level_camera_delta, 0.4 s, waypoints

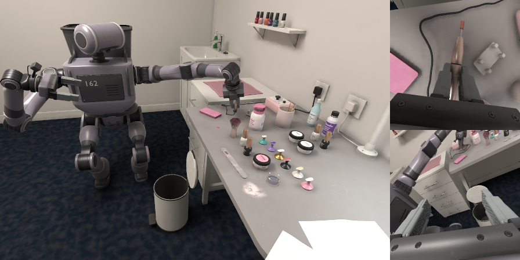R -474 324 851, 90 27 34, 26 27 -93, 94. L 218 425 995, 27 89 38, 96 -20 -21, 19. Camera 1229, 2 50 86, 100 -4 0

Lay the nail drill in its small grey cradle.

R500500500 L524499508504555504481
